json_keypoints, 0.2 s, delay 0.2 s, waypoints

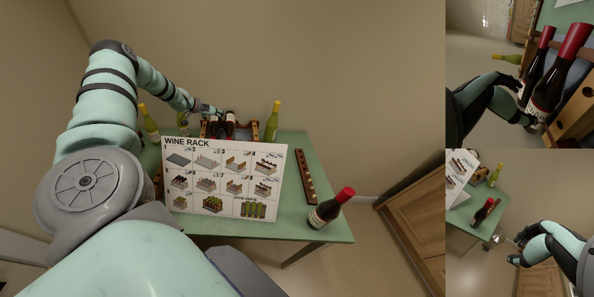R 344 -257 352, 0 0 -100, 92 38 0, 26, tips 12 20 105, 20 59 105, 6 59 105. L 517 530 162, 49 25 -84, -62 78 -13, 62, tips 13 -2 104, 20 -77 105, 5 -77 105. Base. Head 42 46. Camera 65 54 640, 50 46 -73, 67 -75 -2
{"right": {"points": [344.5, -256.2, 471.8, 323.1, -265.3, 351.9, 365.6, -247.8, 351.8], "thumb": [12.5, 20.1, 104.8], "index": [20.0, 58.7, 104.9], "middle": [5.5, 58.6, 105.2]}, "left": {"points": [458.3, 500.1, 262.1, 491.2, 561.6, 156.1, 542.1, 497.7, 166.9], "thumb": [12.6, -1.9, 104.3], "index": [20.5, -77.0, 105.4], "middle": [5.3, -76.8, 105.4]}, "base": [0.0, 0.0, 0.000], "head": [0.728, 0.800]}

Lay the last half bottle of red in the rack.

{"right": {"points": [344.3, -255.6, 472.0, 322.4, -264.0, 352.1, 365.5, -246.9, 351.9], "thumb": [12.5, 19.6, 104.8], "middle": [5.5, 59.1, 105.1]}, "left": {"points": [461.2, 472.8, 278.9, 490.5, 538.4, 172.1, 548.0, 466.6, 184.0], "thumb": [12.6, 5.1, 104.3], "index": [20.5, -84.0, 105.4], "middle": [5.3, -83.8, 105.4]}, "base": [0.0, 0.0, -0.001], "head": [0.727, 0.800]}
